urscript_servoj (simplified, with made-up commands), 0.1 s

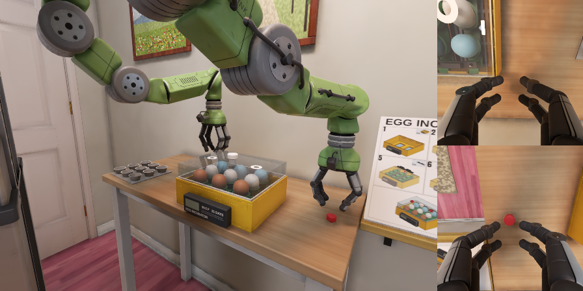R joints 4 7 38 39 149 101 43, 545 -228 52, 0 0 -100, -21 98 0, 31, tips 18 -24 147, 18 23 147, -18 24 147, -18 -24 147. L joints 0 -11 47 66 136 127 57, 486 199 129, 1 -1 -100, -21 98 -1, 26, tips 18 23 147, 18 -19 145, -18 -24 146, -18 23 146. Torso joints 847. Base. Camera -37 -443 320, 63 75 -21, 76 -65 0
right: servoj([0.0663, 0.1220, 0.6573, 0.6870, 2.5978, 1.7597, 0.7506])
right: rq_move(192)
right: set_thumb([0.018, -0.024, 0.147])
right: set_index([0.018, 0.023, 0.147])
right: set_middle([-0.018, 0.024, 0.147])
right: set_ring([-0.018, -0.024, 0.147])
left: servoj([0.0082, -0.1872, 0.8148, 1.1518, 2.3653, 2.2105, 0.9907])
left: rq_move(202)
left: set_thumb([0.018, 0.023, 0.147])
left: set_index([0.018, -0.019, 0.145])
left: set_middle([-0.018, -0.024, 0.146])
left: set_ring([-0.018, 0.023, 0.146])
set_torso([0.847])
set_base([0.000, 0.000, 0.0000])

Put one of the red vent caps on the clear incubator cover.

right: servoj([0.0665, 0.1268, 0.6546, 0.6834, 2.5981, 1.7593, 0.7505])
right: set_thumb([0.018, -0.023, 0.147])
right: set_middle([-0.018, 0.023, 0.147])
right: set_ring([-0.018, -0.023, 0.147])
left: servoj([0.0002, -0.1860, 0.8065, 1.1510, 2.3655, 2.2009, 1.0038])
left: rq_move(184)
left: set_index([0.018, -0.028, 0.147])
set_base([0.000, 0.000, -0.0003])
